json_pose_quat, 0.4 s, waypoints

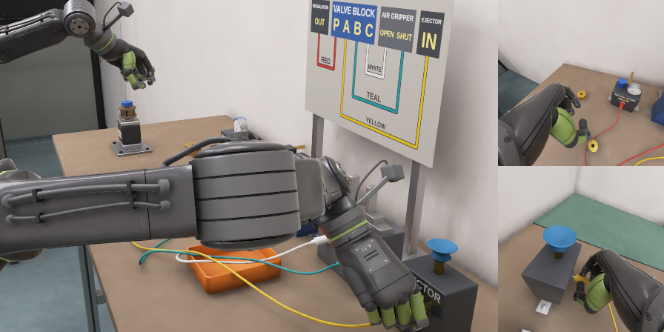R 545 -430 45, 33 -11 -94, -28 -96 1, 2, tips 17 34 106, 18 57 107, 7 45 63, -11 44 56, -22 42 51. L 566 356 231, 26 -34 -90, -80 -60 0, 13, tips 17 -27 106, 17 -67 107, 7 -44 74, -10 -40 66, -21 -39 60. Base. Camera 8 -782 508, 56 74 -36, 80 -60 0
{"right": {"position": [0.545, -0.430, 0.045], "rotation": [0.030, 0.974, -0.140, 0.176], "gripper": 0.002, "thumb": [0.017, 0.034, 0.106], "index": [0.018, 0.057, 0.107], "middle": [0.007, 0.045, 0.063], "ring": [-0.011, 0.044, 0.056], "little": [-0.022, 0.042, 0.051]}, "left": {"position": [0.566, 0.356, 0.231], "rotation": [0.099, 0.873, -0.436, 0.196], "gripper": 0.013, "thumb": [0.017, -0.027, 0.106], "index": [0.017, -0.067, 0.107], "middle": [0.007, -0.044, 0.074], "ring": [-0.010, -0.040, 0.066], "little": [-0.021, -0.039, 0.060]}, "base": [0.000, 0.000, 0.000]}

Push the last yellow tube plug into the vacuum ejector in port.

{"right": {"position": [0.553, -0.431, 0.046], "gripper": 0.000, "thumb": [0.021, 0.056, 0.092], "index": [0.024, 0.037, 0.093], "ring": [-0.011, 0.043, 0.056], "little": [-0.021, 0.042, 0.051]}, "left": {"thumb": [0.017, -0.027, 0.107], "index": [0.017, -0.067, 0.108], "middle": [0.006, -0.044, 0.074], "little": [-0.021, -0.039, 0.059]}}
